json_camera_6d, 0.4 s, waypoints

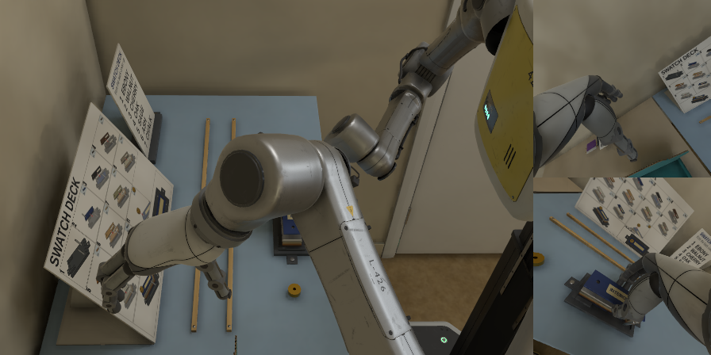R 55 68 1325, -5 69 72, -100 -2 -5, 38, tips 14 23 134, 26 77 136, 8 77 136, -11 47 60. L -112 127 698, -2 69 73, 100 0 3, 104, tips 9 10 133, 25 -112 135, 6 -113 135, -11 -113 131. Base. Camera 1076, 2 -69 -73
{"right": {"position": [0.055, 0.068, 1.325], "rotation": [0.019, 0.724, -0.690, -0.998, -0.023, -0.052], "gripper": 0.038, "thumb": [0.014, 0.023, 0.134], "index": [0.026, 0.077, 0.136], "middle": [0.008, 0.077, 0.136], "ring": [-0.011, 0.047, 0.060]}, "left": {"position": [-0.112, 0.127, 0.698], "rotation": [-0.020, -0.728, 0.685, 1.000, 0.001, 0.030], "gripper": 0.104, "thumb": [0.009, 0.010, 0.133], "index": [0.025, -0.112, 0.135], "middle": [0.006, -0.113, 0.135], "ring": [-0.011, -0.113, 0.131]}, "base": [0.000, 0.000, 0.000]}

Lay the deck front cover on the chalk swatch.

{"right": {"position": [0.054, 0.070, 1.329], "rotation": [0.006, 0.723, -0.690, -0.999, -0.032, -0.043], "gripper": 0.023, "thumb": [0.013, 0.034, 0.132], "index": [0.025, 0.071, 0.135], "middle": [0.007, 0.073, 0.134], "ring": [-0.011, 0.047, 0.060]}, "left": {"position": [-0.112, 0.127, 0.698], "rotation": [-0.020, -0.728, 0.685, 1.000, 0.001, 0.030], "gripper": 0.104, "thumb": [0.009, 0.010, 0.133], "index": [0.025, -0.112, 0.135], "middle": [0.006, -0.113, 0.135], "ring": [-0.011, -0.113, 0.131]}, "base": [0.000, 0.000, 0.000]}
